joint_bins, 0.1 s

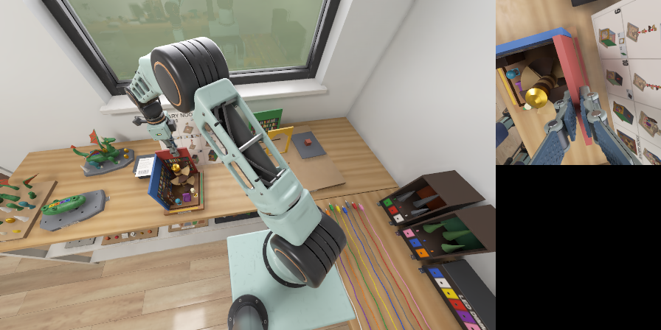R joints -34 48 5 74 -5 58 -50, 513 362 996, 0 -1 -100, 100 0 0, 7. Torso joints 444. Base. Head -10 55. Camera -9 123 1569, 56 -10 -82, -17 -99 0

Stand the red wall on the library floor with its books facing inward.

128 130 128 129 128 126 128 0 128 128 128 128 128 128
